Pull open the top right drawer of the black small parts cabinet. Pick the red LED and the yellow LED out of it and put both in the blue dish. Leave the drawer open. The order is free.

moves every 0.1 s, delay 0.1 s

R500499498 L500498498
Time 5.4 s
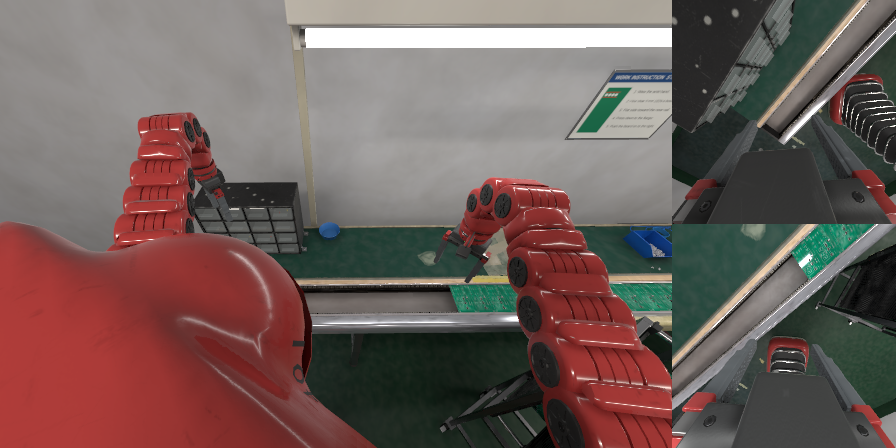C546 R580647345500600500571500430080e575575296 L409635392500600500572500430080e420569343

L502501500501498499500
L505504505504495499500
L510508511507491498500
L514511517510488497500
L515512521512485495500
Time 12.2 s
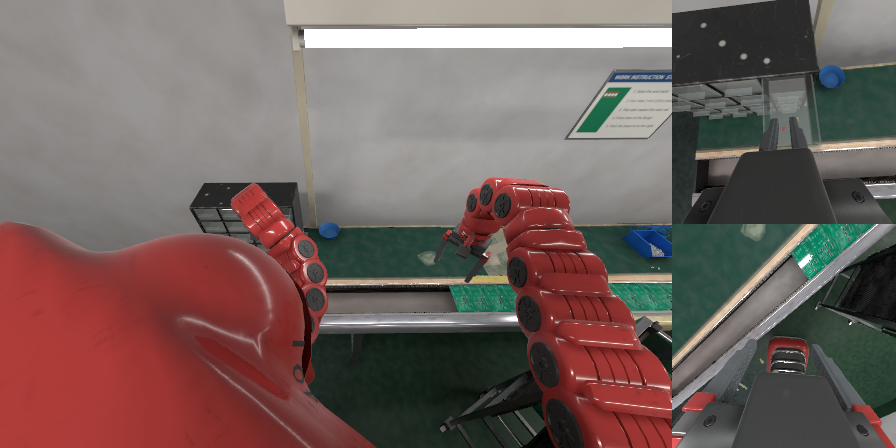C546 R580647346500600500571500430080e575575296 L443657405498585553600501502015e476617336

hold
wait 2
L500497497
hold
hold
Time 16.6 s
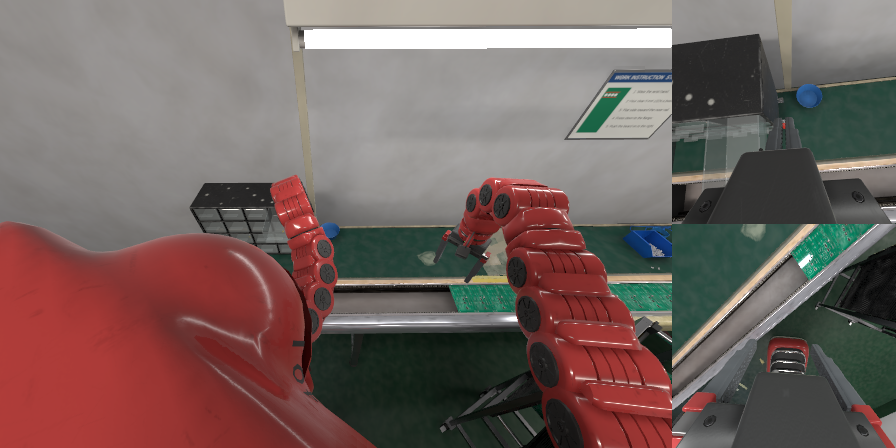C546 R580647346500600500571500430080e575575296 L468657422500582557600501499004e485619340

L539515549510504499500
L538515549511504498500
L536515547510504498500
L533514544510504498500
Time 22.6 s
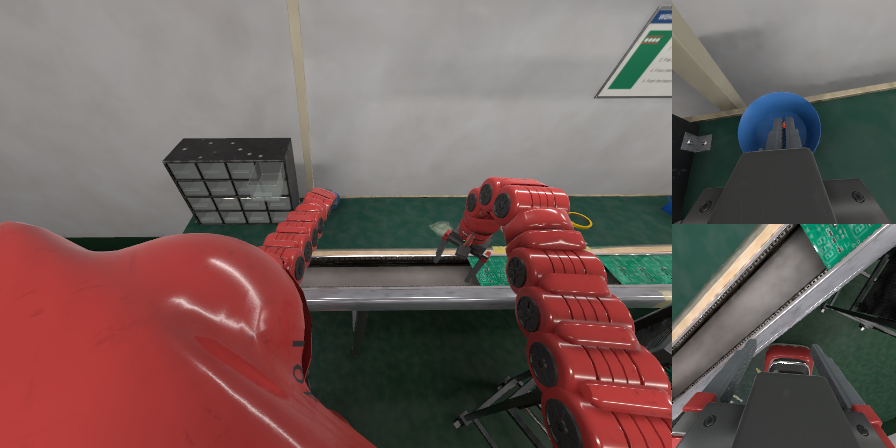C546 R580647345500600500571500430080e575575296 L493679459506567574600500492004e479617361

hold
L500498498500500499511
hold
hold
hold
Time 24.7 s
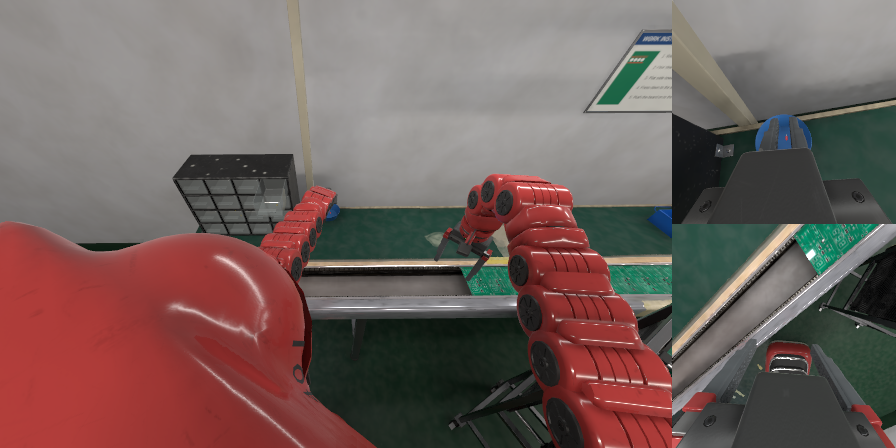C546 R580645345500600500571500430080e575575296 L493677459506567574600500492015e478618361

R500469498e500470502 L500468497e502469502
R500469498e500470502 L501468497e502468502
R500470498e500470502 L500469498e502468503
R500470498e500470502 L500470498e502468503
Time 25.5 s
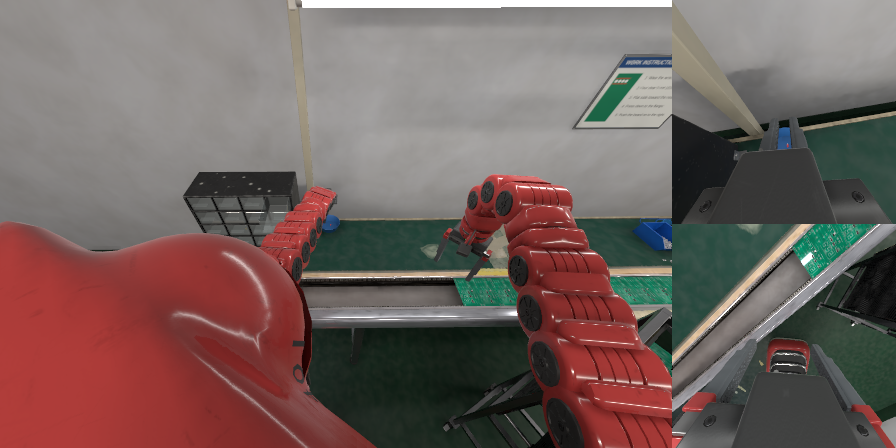C546 R580645345500600500571500430080e575575296 L493678459507567574600499492015e478618360

R500472498e500472502 L500471497e502470502
R500476498e500474502 L499475498e503470504
R500481498e500479502 L499481498e503474504
R500488498e500486502 L500487498e503483504
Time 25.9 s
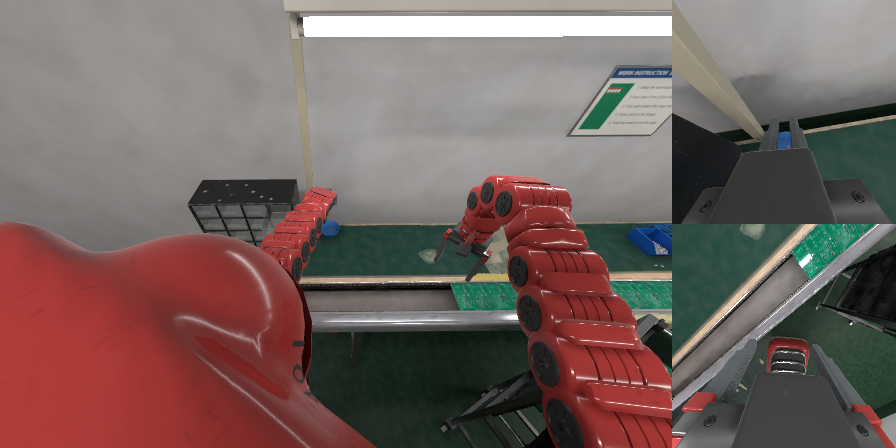C546 R580646345500600500571500430080e575576296 L492679459506567574600499492015e478618361

Le502492502
hold
hold
hold
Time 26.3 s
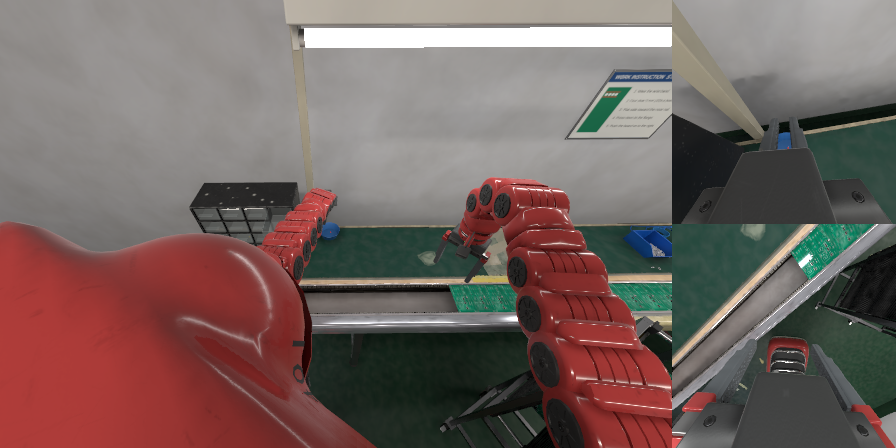C546 R580647345500600499571500430080e575575296 L493679459507567574600499492015e478617361

hold
L495492489498500501500
L490486479497499501500
L483476467494498501500
L478470458493497500500
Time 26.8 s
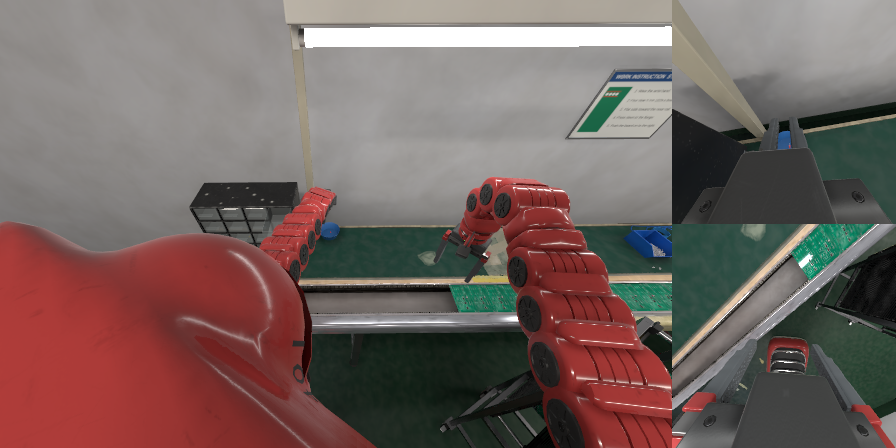C546 R580647345500600499571500430080e575575296 L491678456506568573600501492015e477618358

R500498497 L474464453491497500500e503498469
L471463452490497500500
L471465453490496500500
L470468454490496501500e519487484
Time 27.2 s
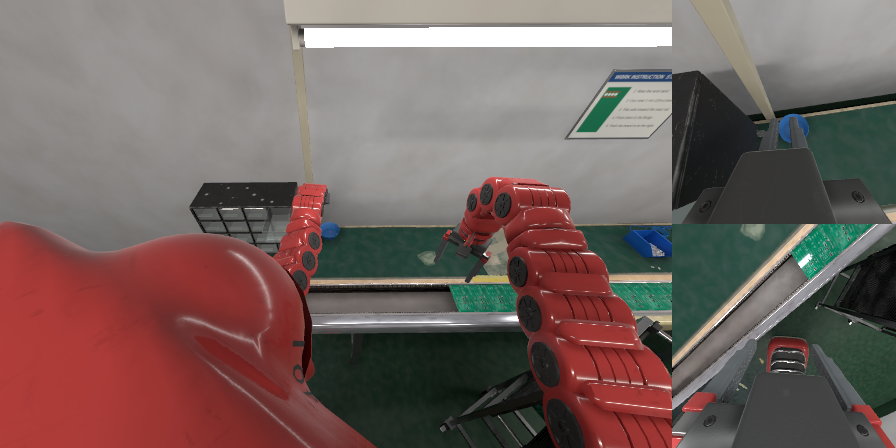C546 R580646345500600499571500430080e575575296 L483667443504574567600500495015e478620346

L468473454490496501500e520492489
L465477453491497501500e515496495
L461481453492498501500
L456487455493498501500
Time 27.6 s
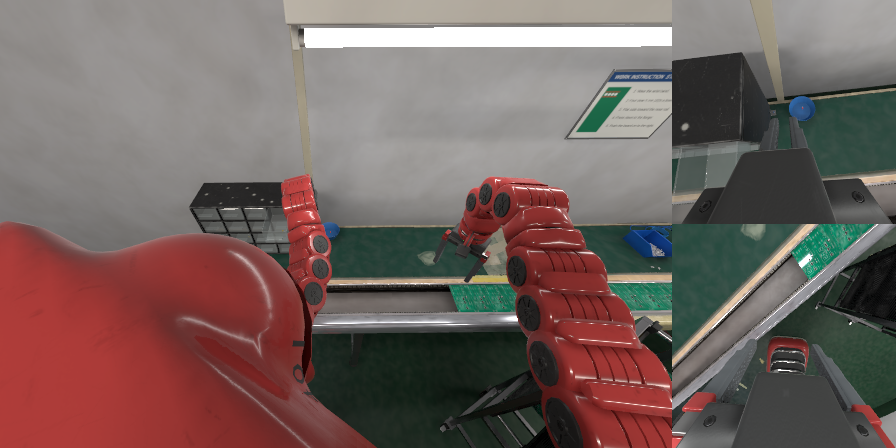C546 R580647346500600499572500430080e575575296 L472657428501580560600500499015e484617340

L453493457494498501500
L451497460495499501500
R500499498 L458502469496499501500
L467507481
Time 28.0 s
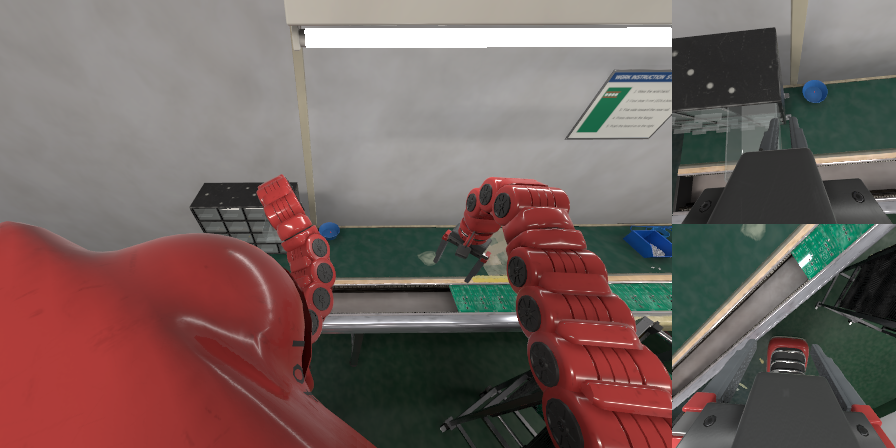C546 R580647345500600499571500430080e575575296 L457654413500583556600500501015e482618338

L481508490
hold
L497501497499500500500
hold
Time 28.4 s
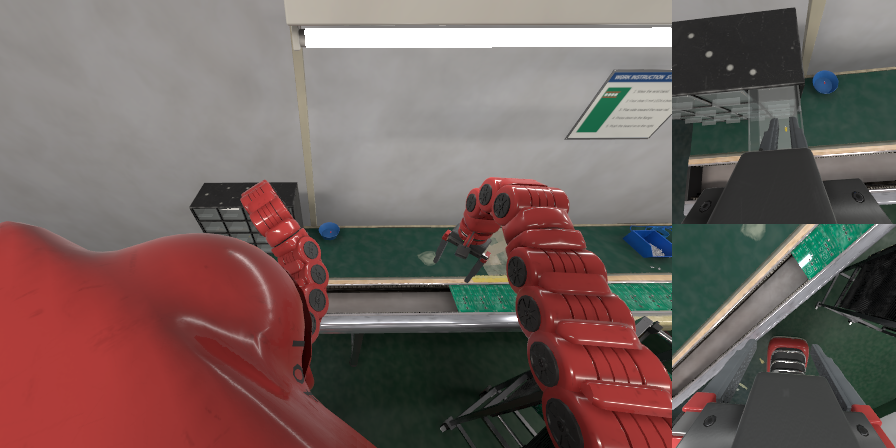C546 R580647346500600500571500430080e575575296 L449657409499584554600500501015e477619337

R501498498
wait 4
L500499499
hold
hold
L499498499
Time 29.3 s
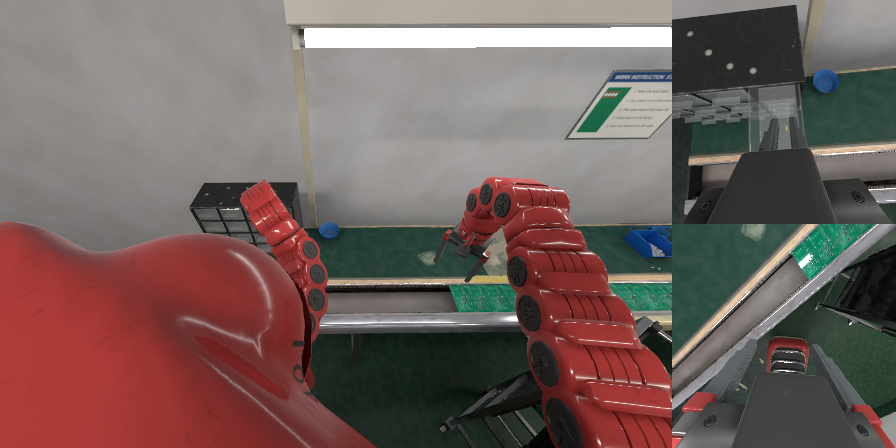C546 R580647346500600500571500430080e575575296 L448657409499585553600500501015e477620338

hold
hold
L501508498498500500500
L501518498496500500500
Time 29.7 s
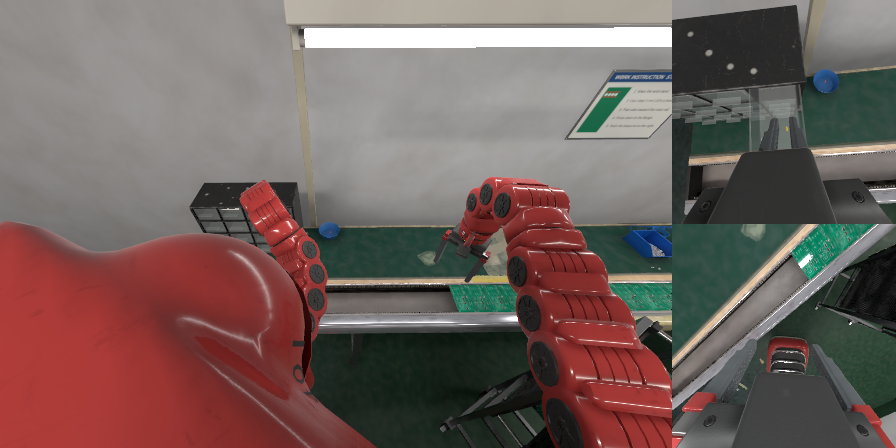C546 R580647346500600500571500430080e575575296 L448657409499585553600500501015e476619338

L501529498494500500500
L501532498494500500500
L502530497495500499500
L502524497496500499500
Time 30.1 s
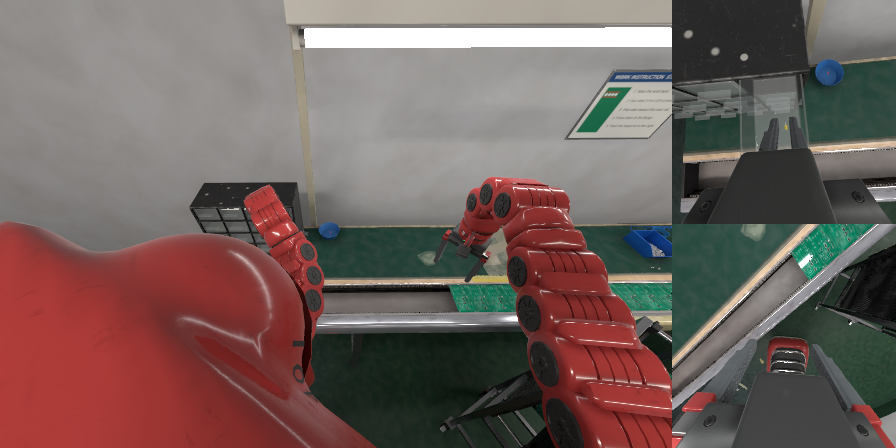C546 R580647346500600500571500430080e575575296 L448667409499588547600501501015e475623338

L501516497
L500512498498500500500
L500507498
L501503498499500500500
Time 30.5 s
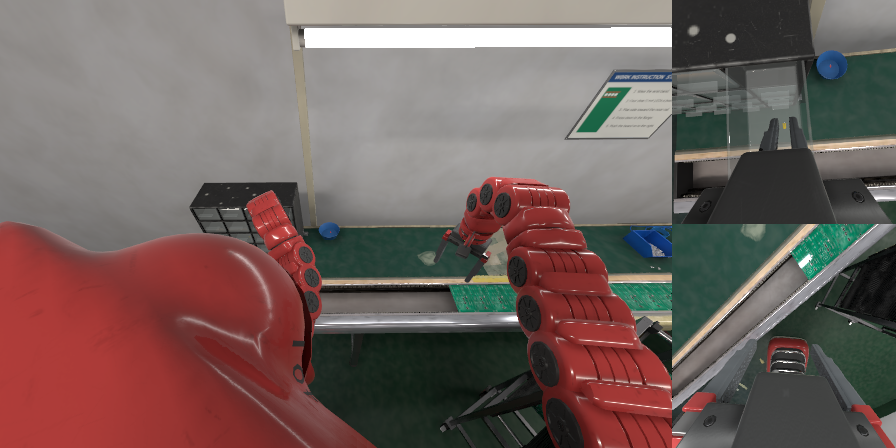C546 R580647346500600500571500430080e575575296 L449673409499590544600500501015e473626338

L501500498
L501500498500500500485
hold
hold
hold
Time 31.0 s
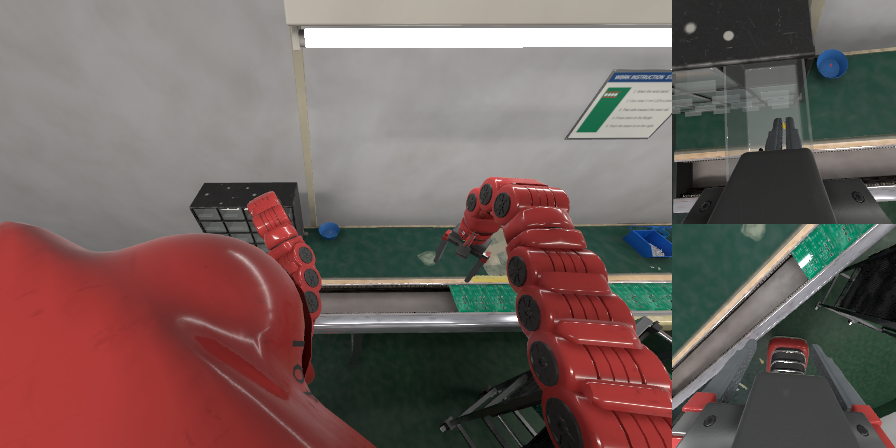C546 R580647346500600500571500430080e575575297 L449673409499590544600500501004e473626338

L500498499
L500489499501500500500
L500478499503500500500
L500464498506500500500
L500456498507500500500
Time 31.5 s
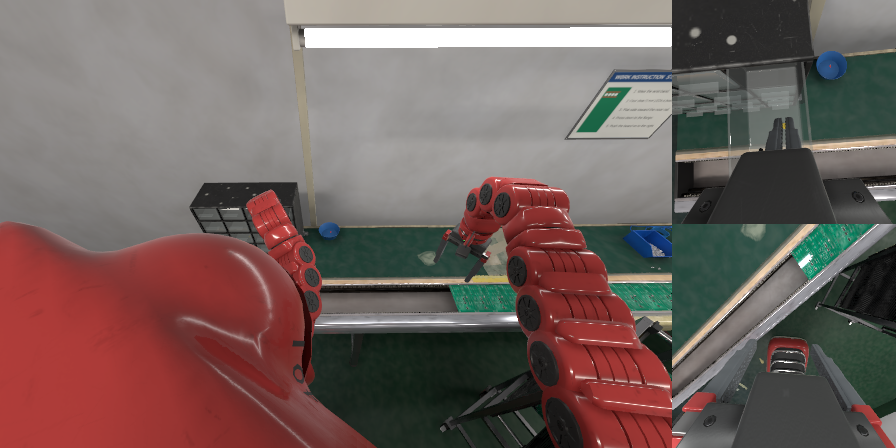C546 R580647346500600499571500430080e575575296 L449670409499589546600500501004e475624338

L500458498507500500500e509480501
L501467499505500500500e507483502
R499499498 L500478500
hold
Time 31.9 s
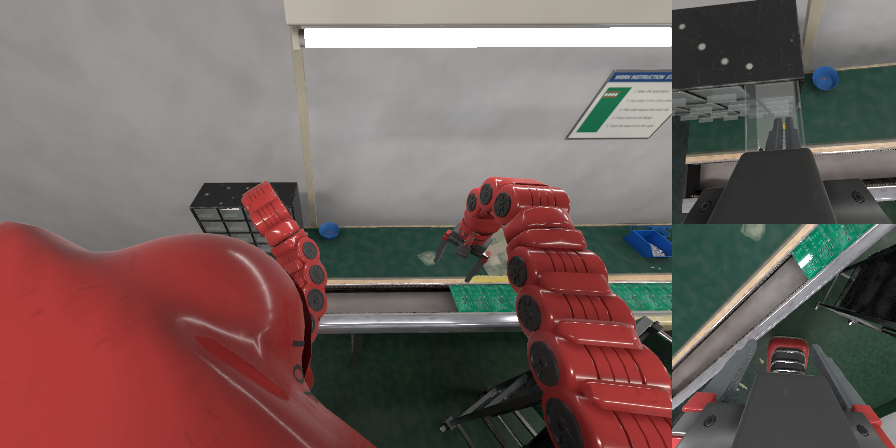C546 R580647346500600500571500430080e575575296 L449658409500586552600500501004e477620338

hold
hold
hold
L510497503
L521497508501501500500
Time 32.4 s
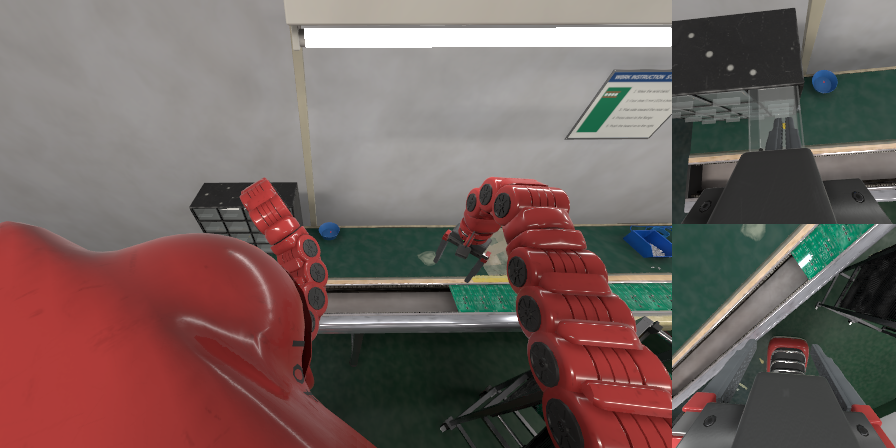C546 R580647345500600500571500430080e575575296 L449656409499585553600500501004e477618338

L535497516502501500500
L545497522503501500500
L549500530504502500500
L550505536504503500500
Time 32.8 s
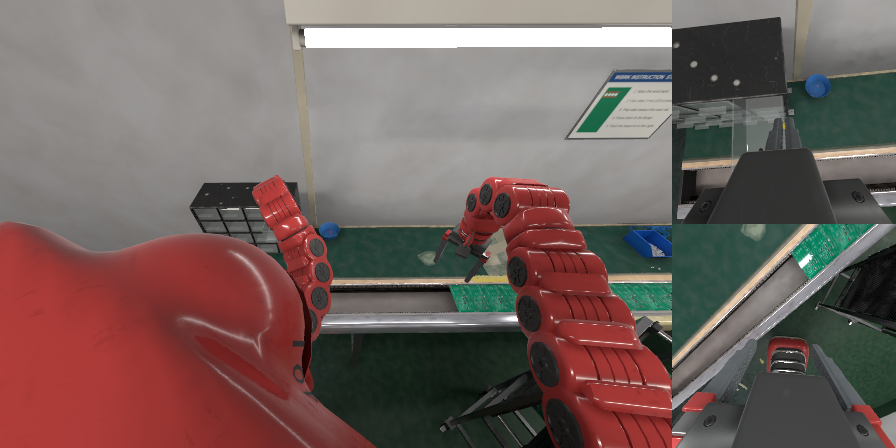C546 R580647346500600500571500430080e575575296 L458655414499584553600500501004e482618339

L545511543505503500500
L541515545506504499500
L539517548507504499500
L538517547508505498500
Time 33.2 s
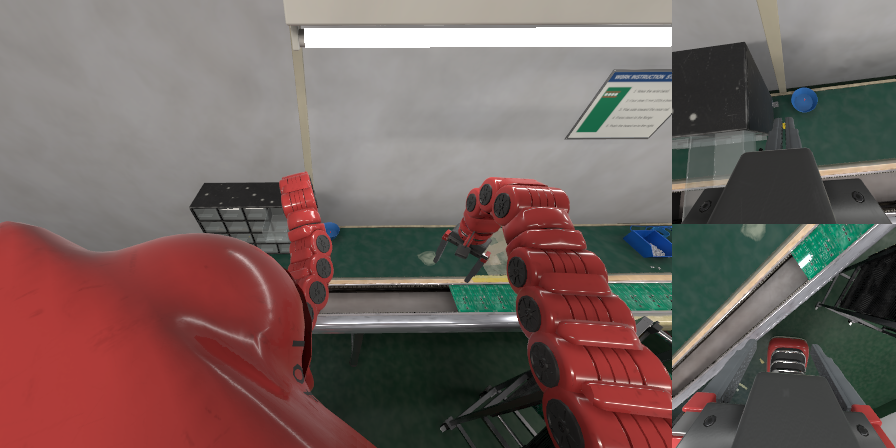C546 R580647346500600500571500430080e575575296 L473659428500583556600501498004e483618343

L536518545507504498500
L533517542507504498500
L526513534
L518509524504502498500
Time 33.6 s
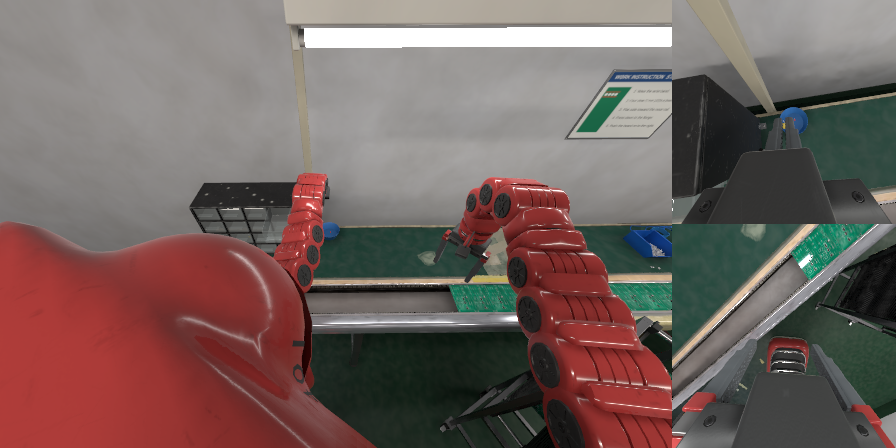C546 R580647345500600500571500430080e575575296 L486665444503579561600501493004e478616352

L510504512
L504500504
hold
L500497499
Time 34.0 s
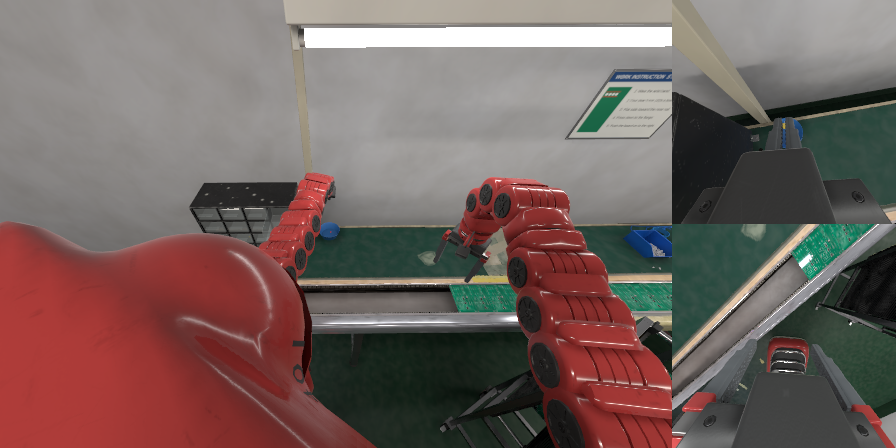C546 R580647345500600500571500430080e575575296 L491668451505577564600500492004e477613357

hold
hold
R500500498 L500499498
R500504498e500505502 L500503498e499502502
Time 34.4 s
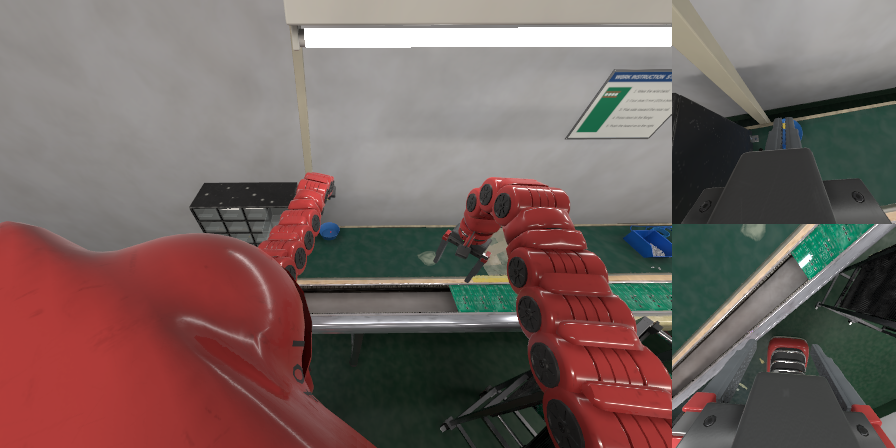C546 R580647345500600500571500430080e575575296 L491668451505577564600500492004e477612358

R500510498e500511502 L500509498e499508502
R500517498e500518502 L500516498e499515503
R500522499e500524502 L500523498e500522502
R500529498e500528502 L500529498e500527502
